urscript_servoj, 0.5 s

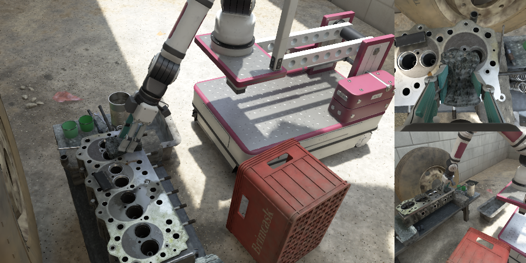R joints -54 47 -22 107 -22 6 67, 893 302 520, 49 0 -87, -7 -100 -4, 45. Torso joints 71. Camera 1094 1075 1263, -37 -65 -66, -90 44 7
servoj([-0.9356, 0.8143, -0.3919, 1.8676, -0.3800, 0.1099, 1.1678])
rq_move(159)
set_torso([0.071])

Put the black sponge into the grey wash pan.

servoj([-0.9882, 0.8810, -0.3580, 1.6874, -0.3300, 0.2587, 1.1922])
rq_move(164)
